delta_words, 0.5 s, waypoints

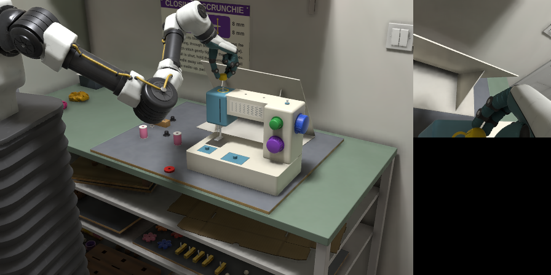R 41 456 1461, 0 100 0, 90 0 43, 18, tips 16 30 124, 24 63 125, 6 63 125, -10 43 56, -22 41 51. Base. Camera 1570, -1 42 91, 100 2 0

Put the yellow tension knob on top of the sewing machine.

R down 12 close 15t499511497i499495499m501493497r500500500l501499501 B500500500
